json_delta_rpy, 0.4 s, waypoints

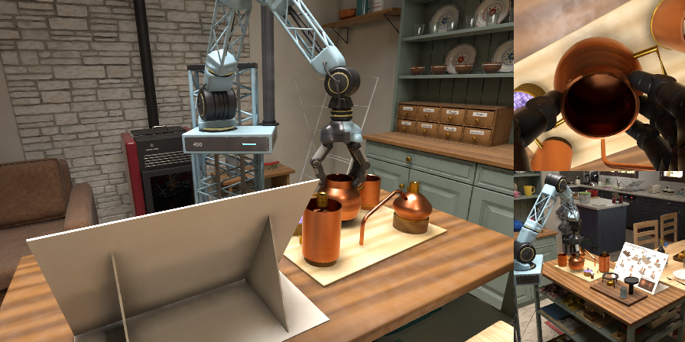R 427 453 140, 0 1 -100, -15 99 1, 77, tips 0 -50 176, 30 40 178, 0 50 178, -30 39 178. Camera 1348 331 436, -95 -13 -28, -12 99 -3

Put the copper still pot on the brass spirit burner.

{"arm": {"position": {"x": -0.2, "y": -0.1, "z": 30.5}, "grip": 0.41, "thumb": {"thumb_x": 0.0, "thumb_y": 25.3, "thumb_z": -4.7}, "index": {"index_x": 0.0, "index_y": -12.8, "index_z": -2.1}, "middle": {"middle_x": 0.0, "middle_y": -18.5, "middle_z": -2.0}, "ring": {"ring_x": 0.0, "ring_y": -11.9, "ring_z": -2.0}}}
